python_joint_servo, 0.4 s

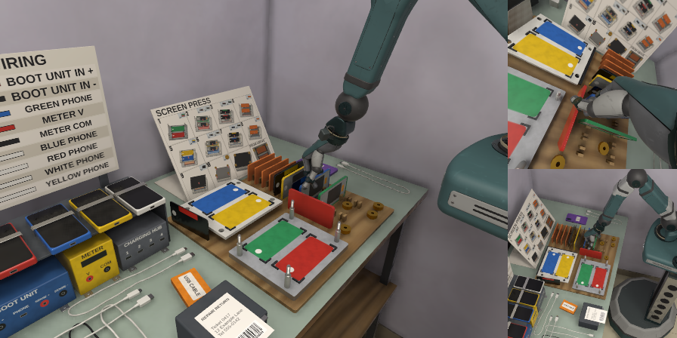R joints -11 37 129 -7 19, 461 106 109, -28 15 -95, 95 -8 -30, 0, tips 55 48 116, 20 45 120, 5 40 64. Torso joints 742. Base. Camera -39 735 563, 69 -56 -46, -63 -78 1
arm.servo_j([-0.197, 0.650, 2.248, -0.116, 0.340])
arm.gripper.move(0.000)
arm.move_thumb(0.055, 0.048, 0.116)
arm.move_index(0.020, 0.045, 0.120)
arm.move_middle(0.005, 0.040, 0.064)
torso.move(0.742)
base.move(0.000, 0.000, 0.000)

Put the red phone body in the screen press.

arm.servo_j([-0.201, 0.724, 2.214, -0.142, 0.345])
arm.move_thumb(0.055, 0.044, 0.117)
arm.move_middle(0.005, 0.040, 0.065)
